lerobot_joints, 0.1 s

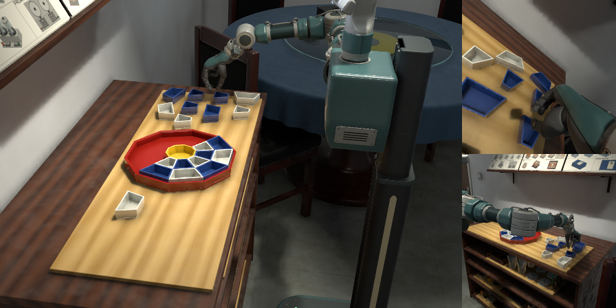R joints 69 91 -79 94 85 -43 8, 498 -499 80, 1 0 -100, 100 -3 1, 13, tips 15 33 124, 23 61 125, 6 61 125, -10 40 66, -22 39 59. Torso joints 656. Base. Camera 168 1490 944, 11 -86 -49, -99 -15 3
{"j1.pos": 69.0, "j2.pos": 90.8, "j3.pos": -79.3, "j4.pos": 94.2, "j5.pos": 84.6, "j6.pos": -42.5, "j7.pos": 7.8, "grip.pos": 14, "thumb_x.pos": 15.1, "thumb_y.pos": 32.6, "thumb_z.pos": 124.2, "index_x.pos": 23.1, "index_y.pos": 60.8, "index_z.pos": 125.5, "middle_x.pos": 6.3, "middle_y.pos": 61.3, "middle_z.pos": 125.1, "ring_x.pos": -10.2, "ring_y.pos": 40.3, "ring_z.pos": 66.0, "little_x.pos": -21.7, "little_y.pos": 39.1, "little_z.pos": 59.4, "t1.pos": 655.8, "forward.pos": 0.0, "left.pos": 0.0, "turn_left.pos": 0.0}

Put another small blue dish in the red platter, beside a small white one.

{"j1.pos": 68.2, "j2.pos": 90.2, "j3.pos": -79.7, "j4.pos": 90.7, "j5.pos": 89.8, "j6.pos": -41.0, "j7.pos": -0.7, "grip.pos": 14, "thumb_x.pos": 15.2, "thumb_y.pos": 32.4, "thumb_z.pos": 124.3, "index_x.pos": 23.1, "index_y.pos": 60.9, "index_z.pos": 125.5, "middle_x.pos": 6.3, "middle_y.pos": 61.3, "middle_z.pos": 125.0, "ring_x.pos": -10.3, "ring_y.pos": 40.4, "ring_z.pos": 65.9, "little_x.pos": -20.9, "little_y.pos": 39.2, "little_z.pos": 59.1, "t1.pos": 655.8, "forward.pos": 0.0, "left.pos": 0.1, "turn_left.pos": 0.0}
